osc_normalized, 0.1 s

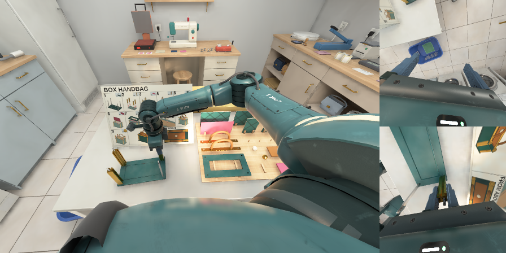R 458 -92 95, 0 0 -100, 94 -34 0, 19. L 475 377 426, 0 0 -100, -61 79 0, 110. Base. Head -29 46. Camera 99 -39 585, 61 -34 -72, -49 -87 0

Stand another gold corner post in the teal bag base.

[0.000, 0.000, -0.005, 0.000, 0.000, 0.000, 0.42, 0.000, 0.000, 0.000, 0.000, 0.000, 0.000, -1.00, 0.000, 0.000, 0.000, 0.000, 0.000]
